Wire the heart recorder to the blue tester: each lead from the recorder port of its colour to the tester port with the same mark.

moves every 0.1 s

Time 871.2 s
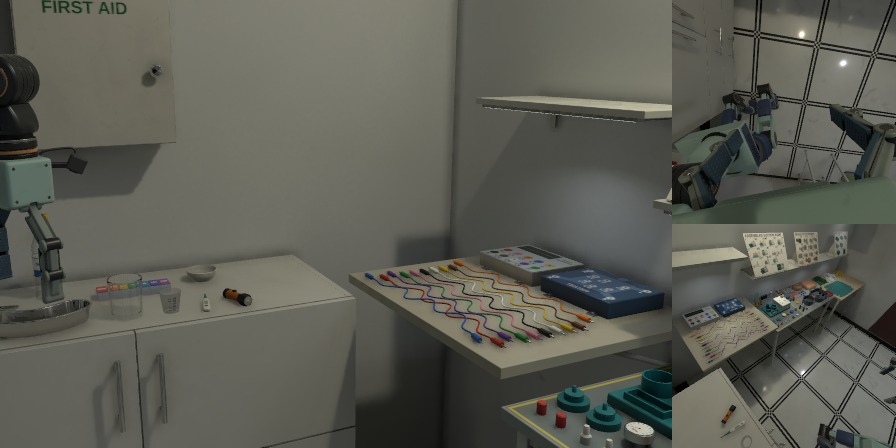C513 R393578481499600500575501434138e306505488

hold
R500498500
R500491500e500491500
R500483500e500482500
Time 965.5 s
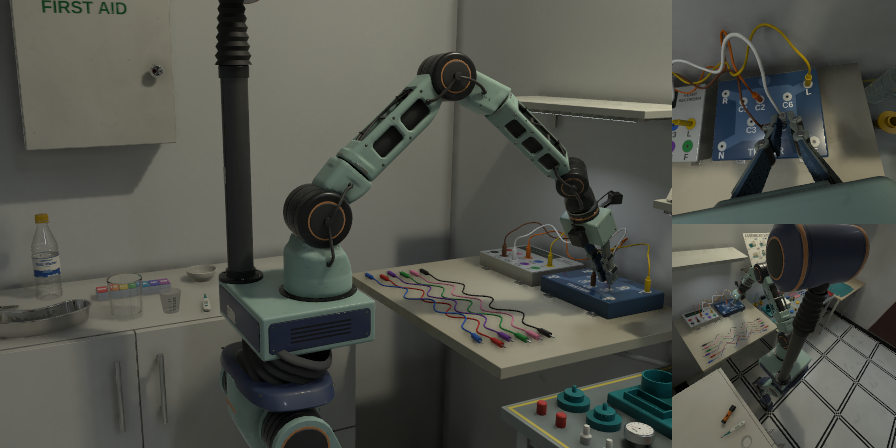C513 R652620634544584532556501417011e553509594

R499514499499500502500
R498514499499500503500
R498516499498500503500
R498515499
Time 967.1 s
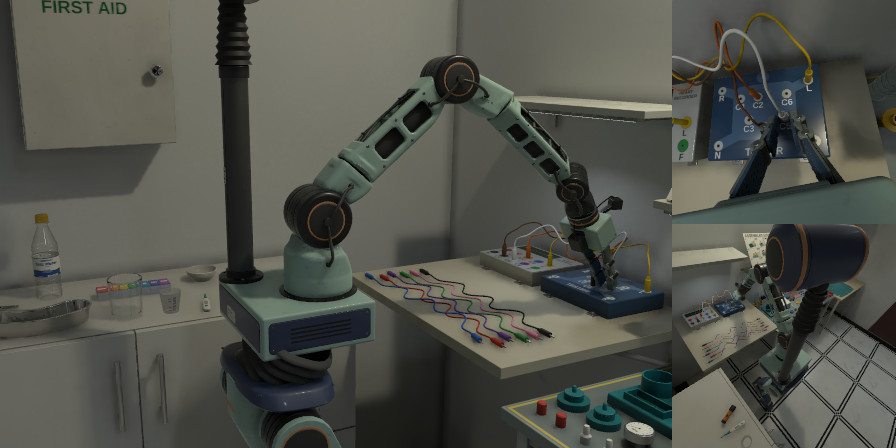C513 R652622634543584532556502417021e554511594

hold
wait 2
R498496499
R495489496
R490476493
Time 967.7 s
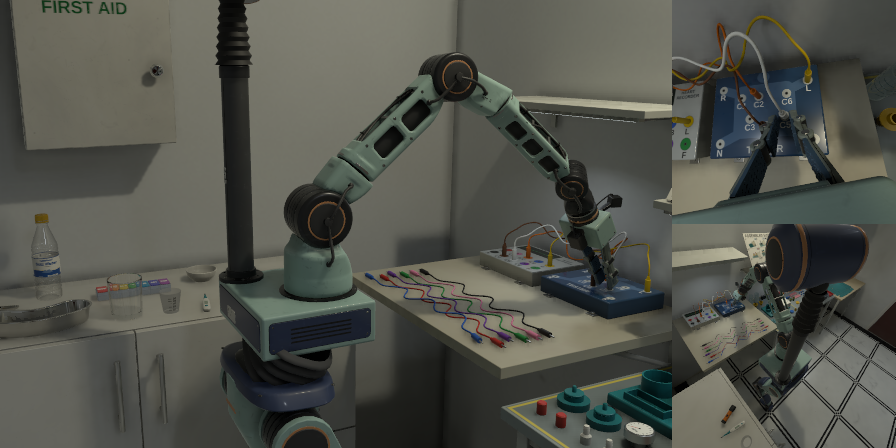C513 R651620633543584532556502417021e553509593

R487466490499499500500
R485460490496497501500
R484461489492495502500
R481470490485490504500
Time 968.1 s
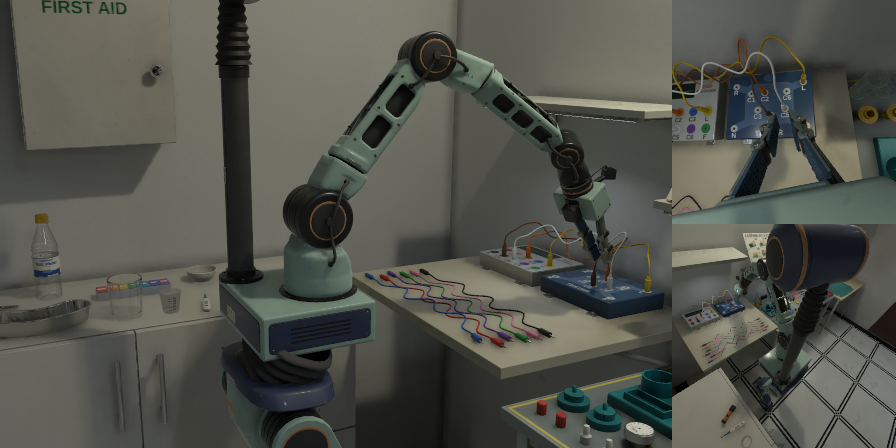C513 R644604628541586529560498420021e542499593

R479481490478485506500
R475492488473482508500
R471499485470481508500e488503528
R469506484469481508500
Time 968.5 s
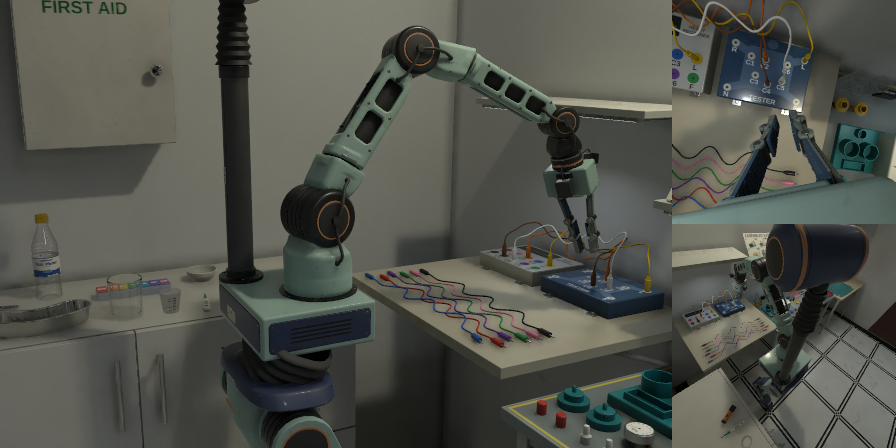C513 R634599623528596504579479442021e535498602

R467511484469481508500
R467518483469480508500
R467522483469480508500
R467526484469480508500
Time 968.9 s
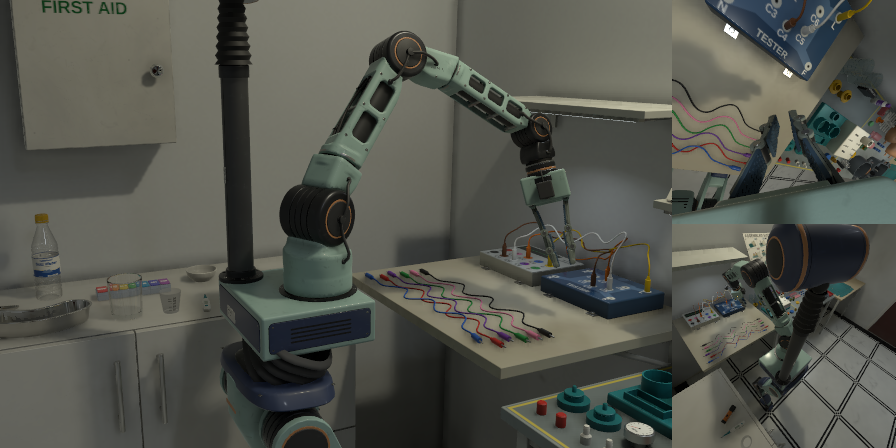C513 R619606615522592468594471480021e531501613

R467528485470481508500
R467531483469480508500
R471531484470480507500
R475531485471481507500
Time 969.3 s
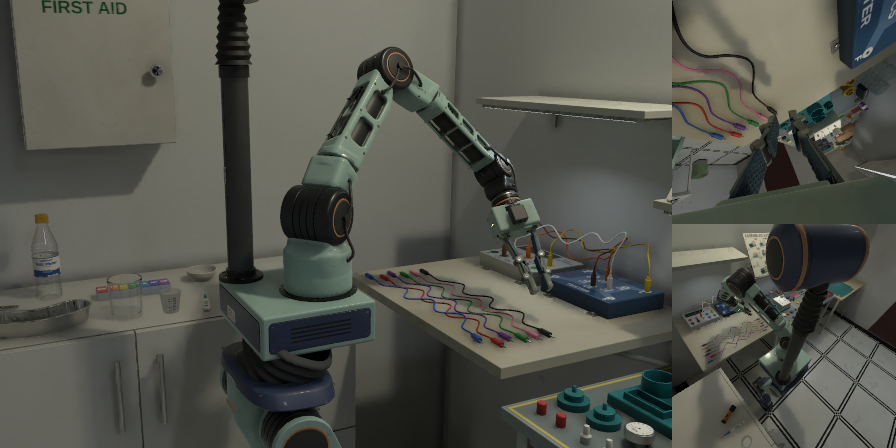C513 R606618608527573437596482520021e525510629

R482527487474483507500
R489520490480487505500
R495513494487492503500
R497507497494496502500
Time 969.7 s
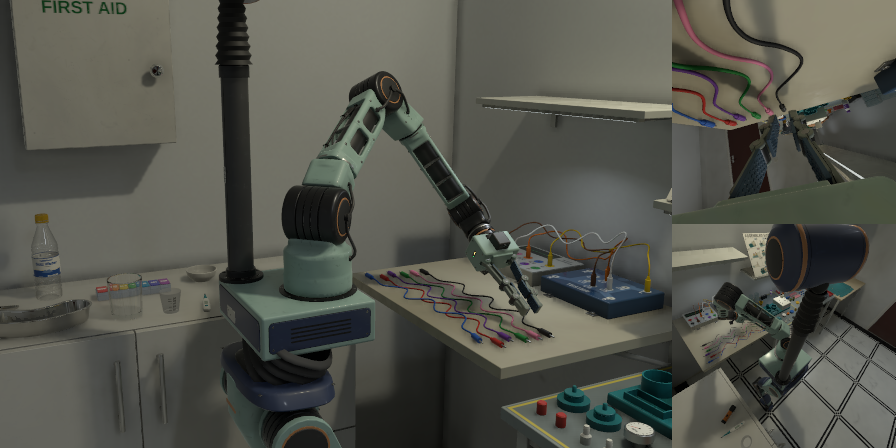C513 R601627604536555425591497541021e522522641

R499502499
R500499500500500500500
hold
R501501500
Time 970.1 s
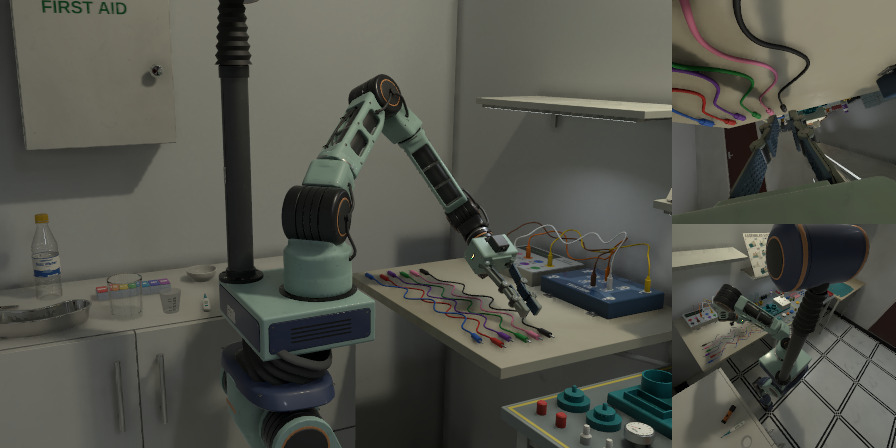C513 R600628604537553423590500543021e522523642

R503502495
R505503490
R508505484500501500500
R510508481
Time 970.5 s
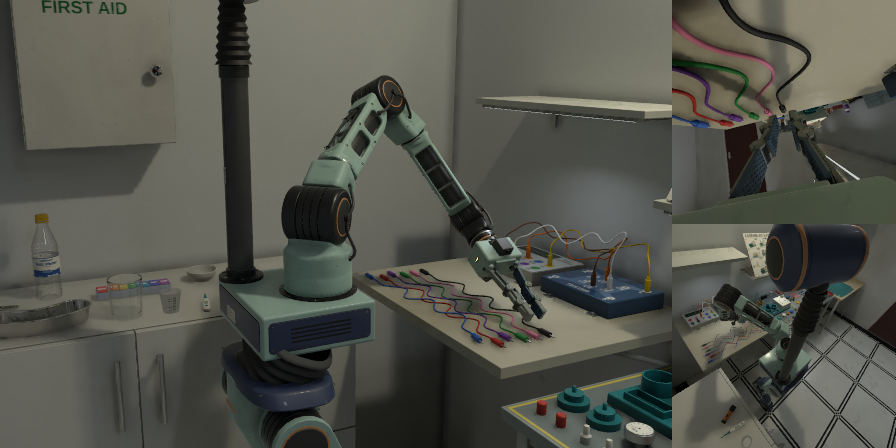C513 R602629600536553423590500543021e524524641

R509511484
R505512490
R502509495
R501506498
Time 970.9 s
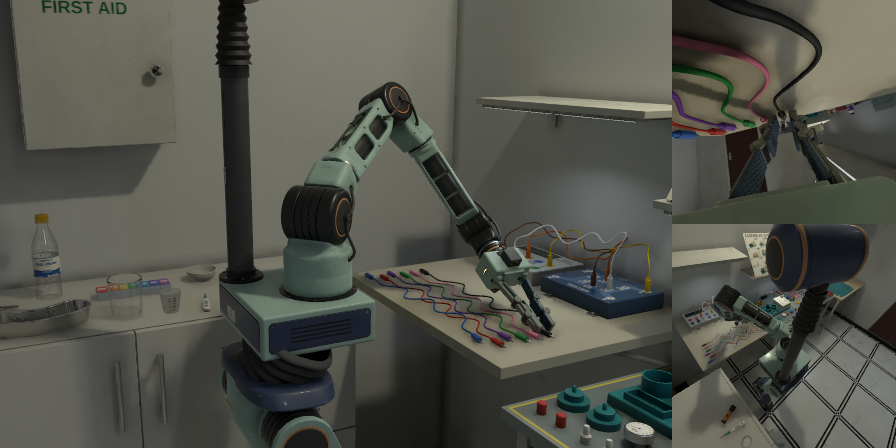C513 R605634595536553423591500542021e528527642

hold
R500502500
R500502500500500500490
R500502500500500500490
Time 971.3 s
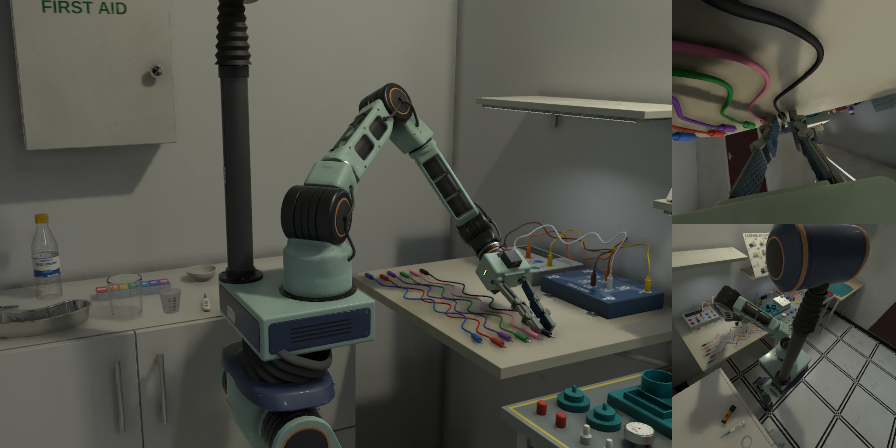C513 R605634594536553423591500542020e528528642

R500502500501500500490
R501501501501500500488
hold
hold
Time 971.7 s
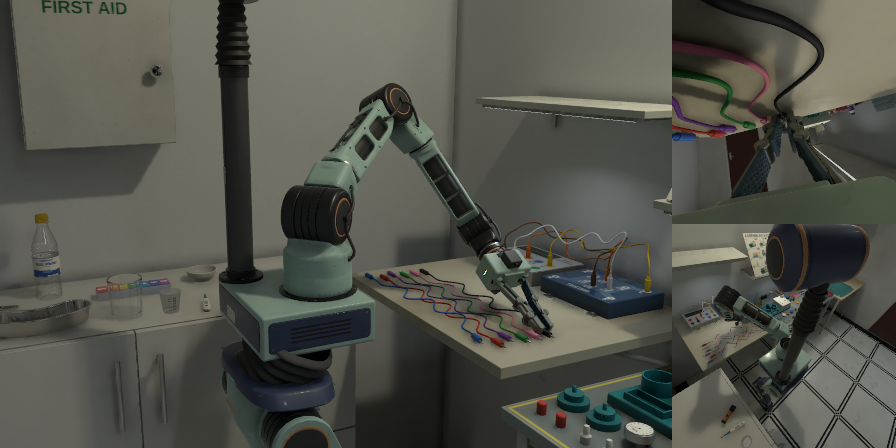C513 R605634594536553423591500542011e528528642

hold
hold
R500498501
R501494501502501500500
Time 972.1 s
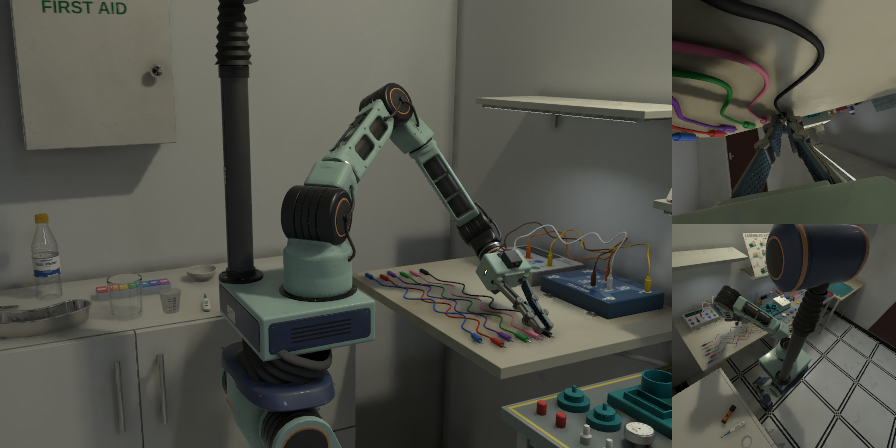C513 R605634595536553423591500542010e528527642

R501487504506505498500e498486492
R503482509511509496500
R506479518517513493500
R510478526523517492500
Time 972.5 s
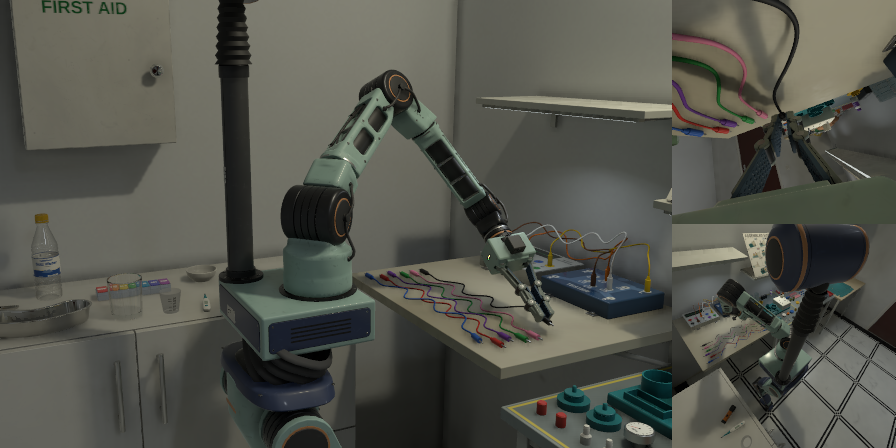C513 R606628597531561427594491533010e528519636

R512477534526519491500
R514477538526520491500
R515477542526520490500
R516477542526520490500
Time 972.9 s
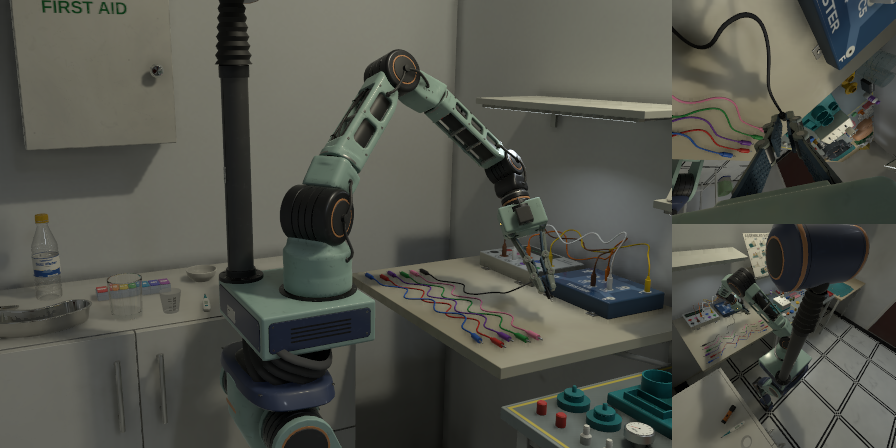C513 R612617615522583449595470492010e530509625

R515478542526519490500
R515479542527519490500
R515481541527519491500
R516483542527519491500
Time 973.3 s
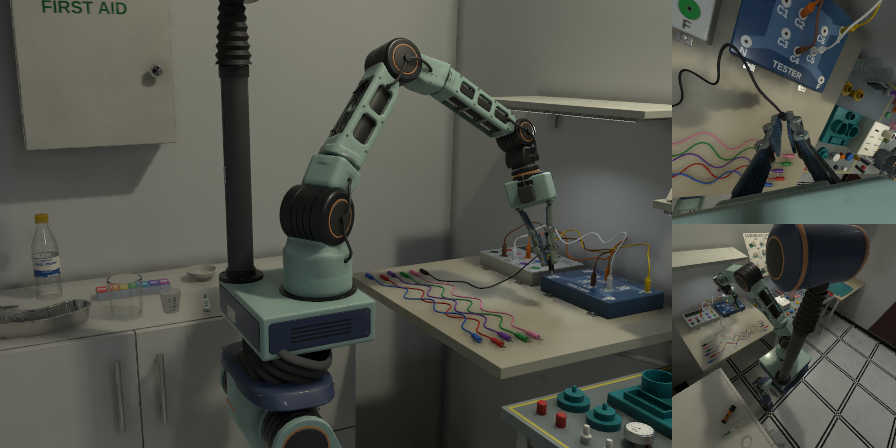C513 R619608633525594478582468453010e530503617

R516486542526519490500
R515488541526519490500
R514493538526519490500
R513499533526518490500
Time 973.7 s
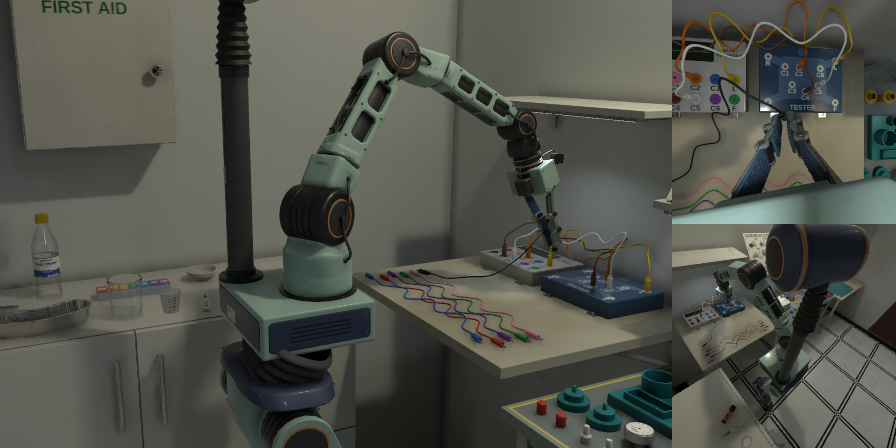C513 R626602651536593506559482421010e528501614

R509509524522515492500
R505517514517512493500
R503524506510508496500
R500527502504503498500
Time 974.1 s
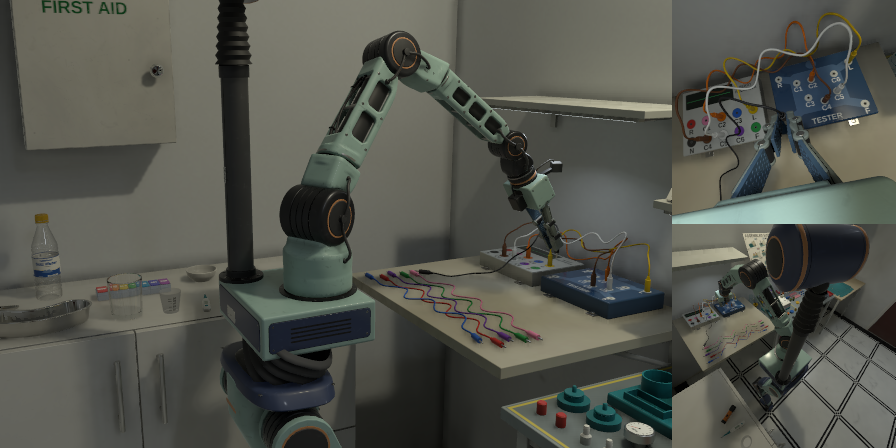C513 R629608659548585521542499409010e529501614

R499522500
R499512499500500500500
R499505499
R500502500
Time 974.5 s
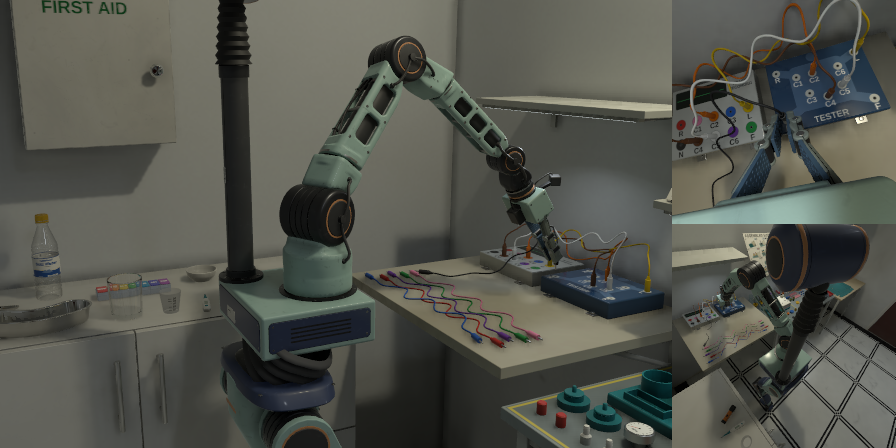C513 R628615659548585522541500409010e531502615

hold
hold
R500505499
R500509499501500499500
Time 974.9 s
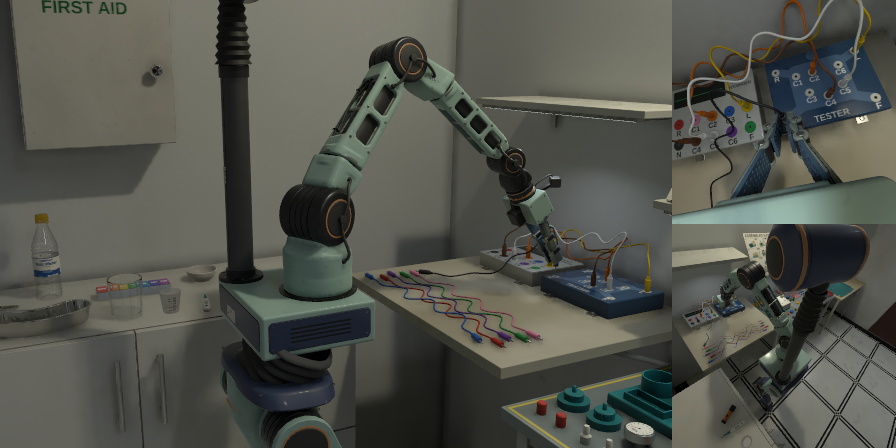C513 R628616659548585522541500409010e532503615

R500509499
R500507499
R500507500
R500508500
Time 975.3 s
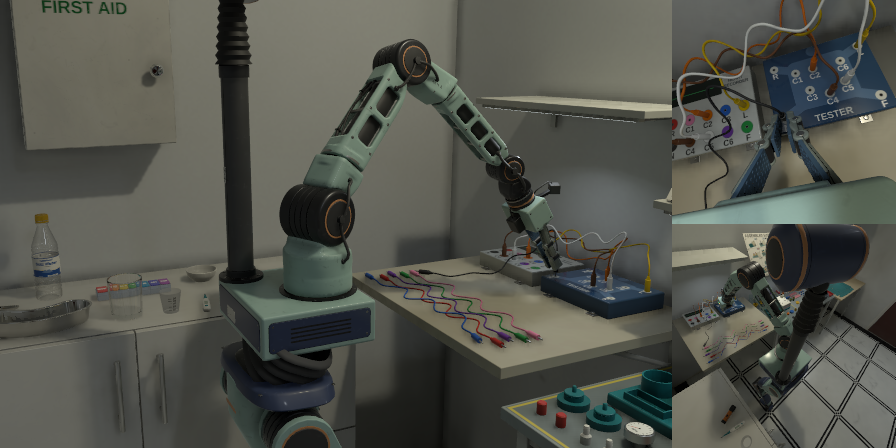C513 R629619658549584522541500409010e534504615

R500509500
R500512500499500501500
R499514500
R498515499499500502500
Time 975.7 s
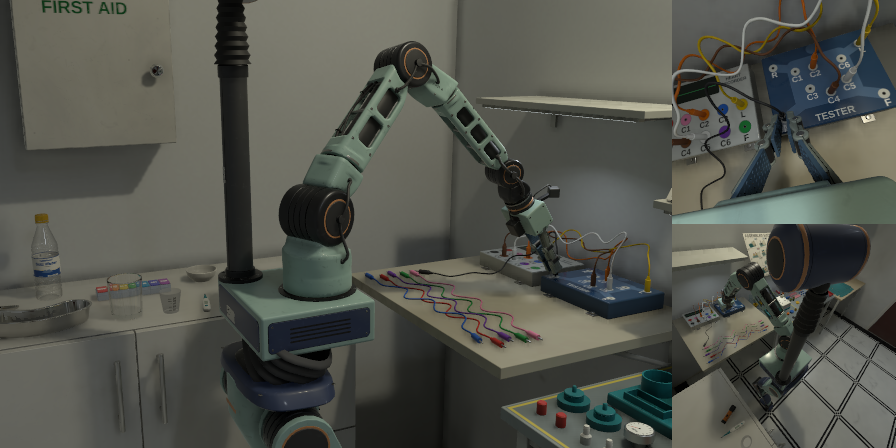C513 R629621658550584522541500409010e535505616

R498516499499500503500
R498514499
hold
R498511499
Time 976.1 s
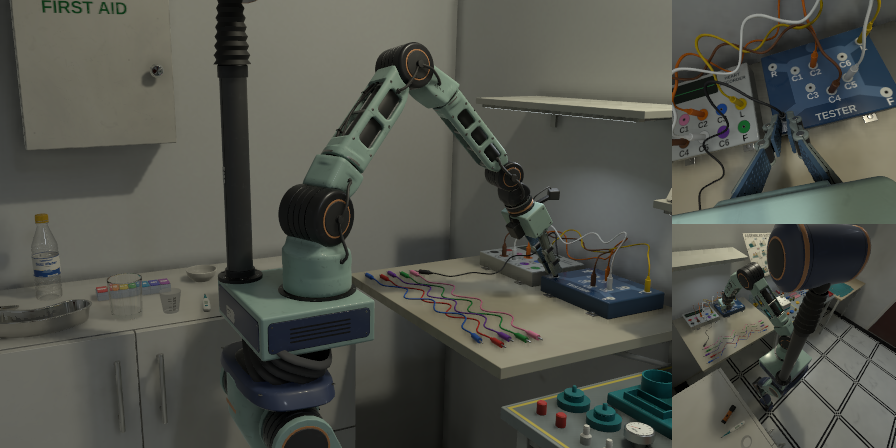C513 R629622658550584523541500409010e536506615

R499507499498500502500
R499502500499500501500
hold
R500501500
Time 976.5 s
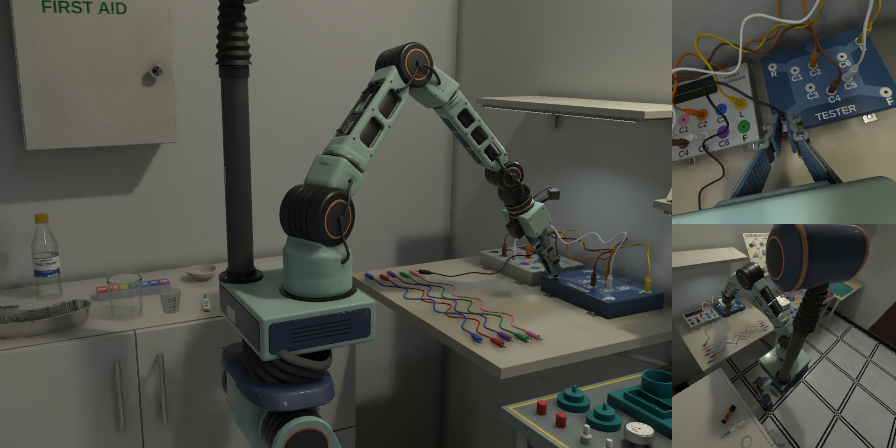C513 R629622658550584522541500409010e535505616

hold
hold
R499501500500500500510
hold
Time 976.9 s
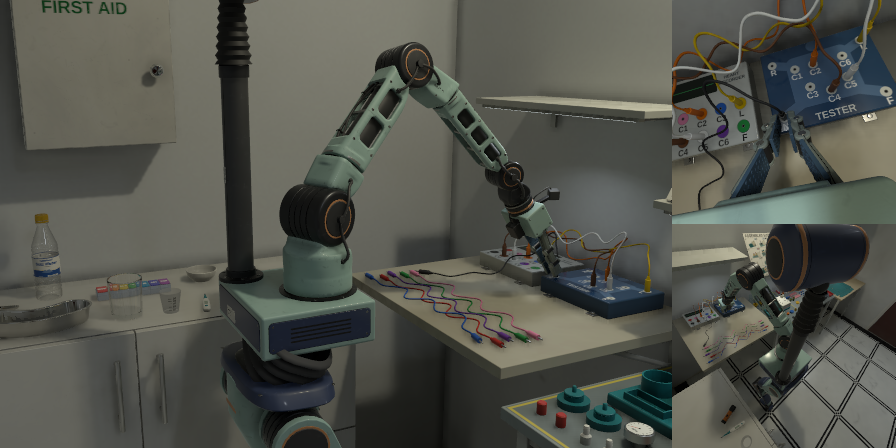C513 R628623658549584522541500409019e535505616

hold
R501500500
hold
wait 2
R498495499
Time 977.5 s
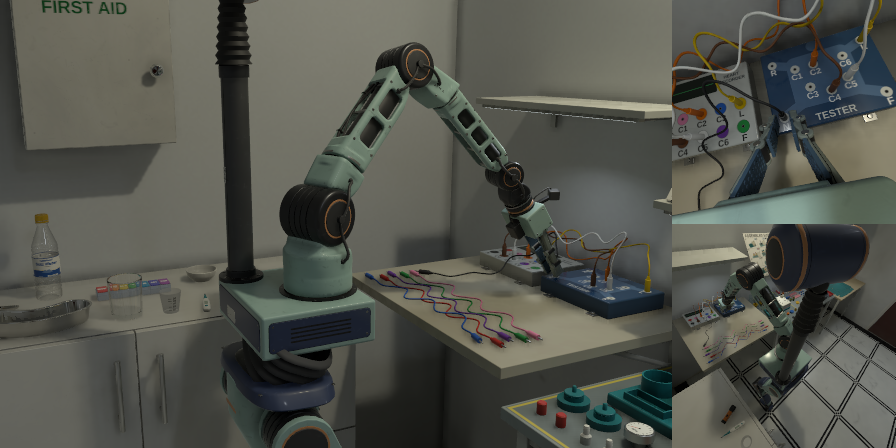C513 R628623658549584522541500409021e535505616

R495490498
R490479496
R486470494
R483462493500501503500
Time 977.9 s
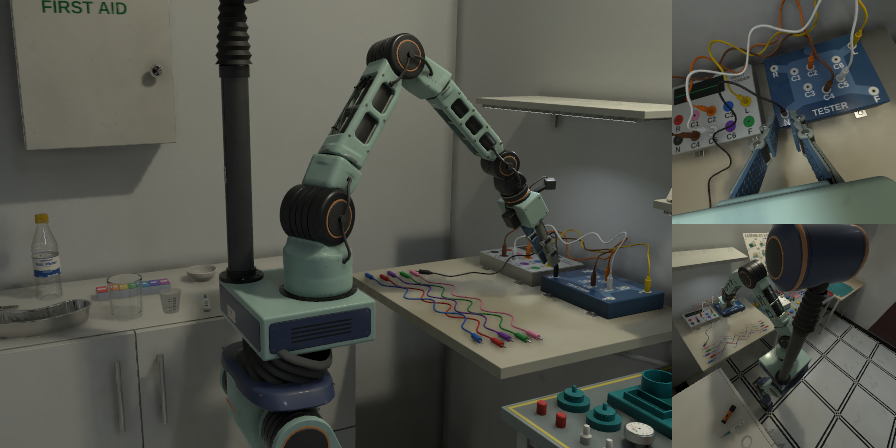C513 R625616657549584522541500409021e529500613

R482461496500502507500e473484492
R479471502500506514500e483493500
R474485511500510521500
R466501519500512527500
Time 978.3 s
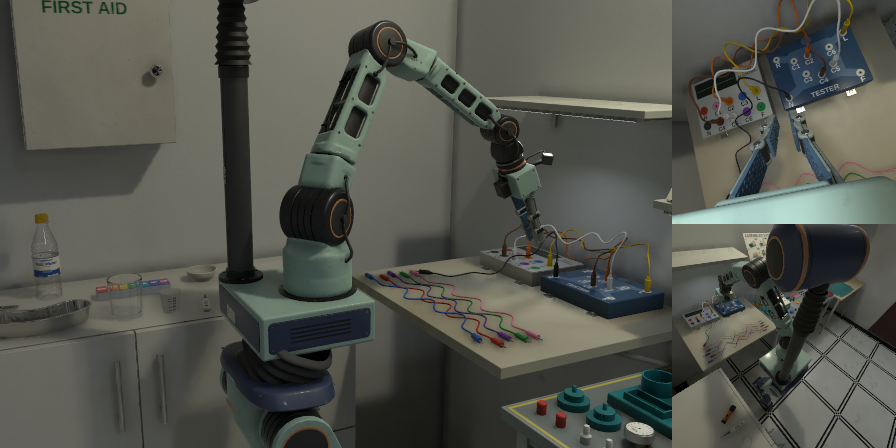C513 R615601657534592519532508406021e521496611

R457513526500513529500
R450521530500513528500
R446525532501512527500
R446527531502511527500
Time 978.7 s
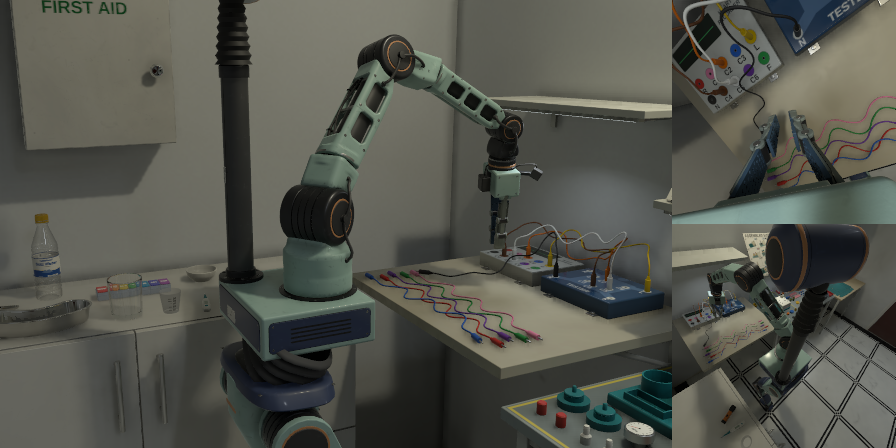C513 R597607668502599516511516402021e527503619

R447528532502511528500
R453528531501511529500
R460527530501511531500
R473524526502511532500
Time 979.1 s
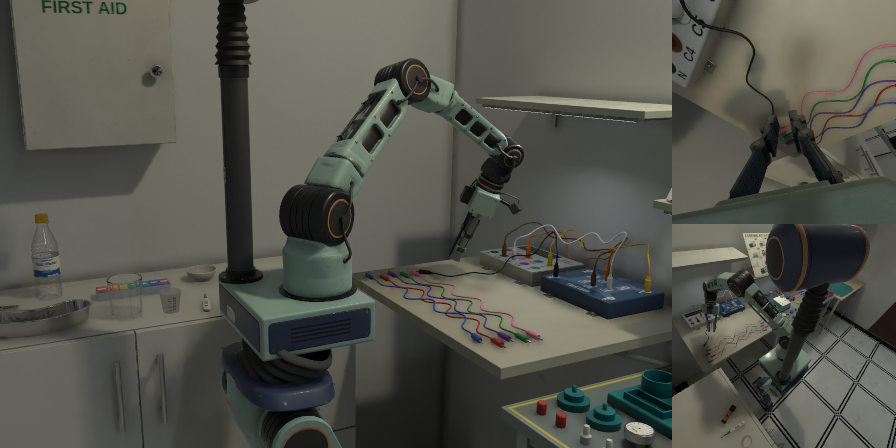C513 R574620683460589521485516402021e537516626

R484520522502511533500
R494516517501511532500
R500512512501511529500
R502508507501509522500
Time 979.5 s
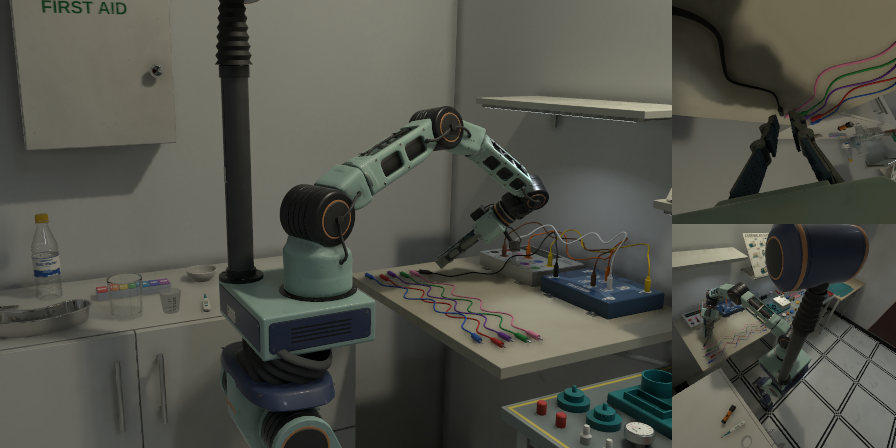C513 R570626690429563530464504407021e555540628

R502505503501506514500
R500502502501503507500
hold
hold
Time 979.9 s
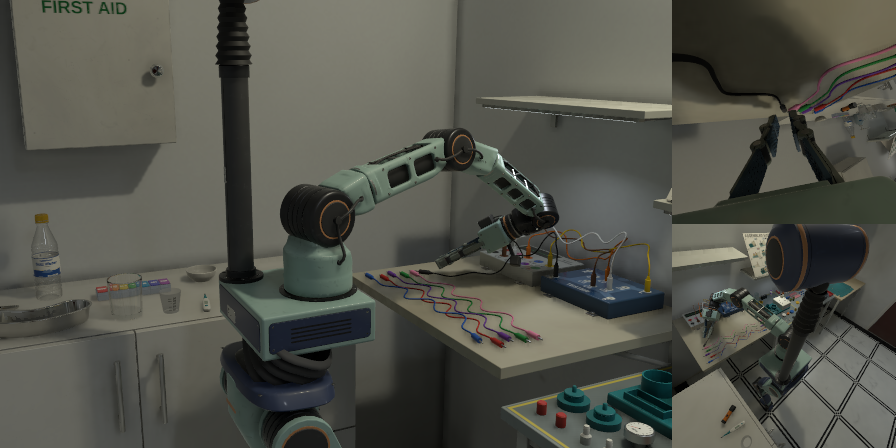C513 R570628691423553534459500409021e560548626

hold
hold
hold
R500501500
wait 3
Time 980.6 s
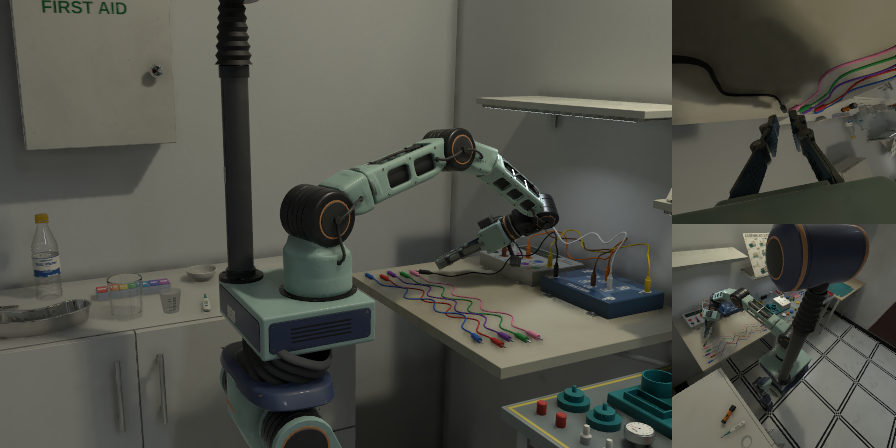C513 R571628691423553535459500409021e560548626

R495502502
R490504504e493496506
R484506507500501500500
R482509508
